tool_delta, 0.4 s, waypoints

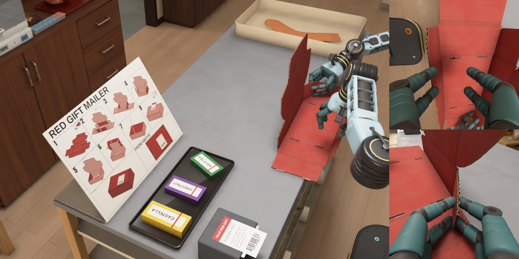R 436 893 1290, -72 48 -50, -60 -6 80, 0, tips 19 -3 128, 19 9 130, -19 4 130, -19 -8 130. L 416 823 995, -11 97 21, -88 -19 43, 44, tips 19 27 131, 19 -33 130, -19 -33 131, -19 25 131. Base. Camera 1764, -1 64 77, 100 1 0

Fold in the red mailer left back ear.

R489496509502497501501t499525483i500457462m500460463r500542464 L603579532516449494496t500501500i500505500m500505500r500504501 B499500500
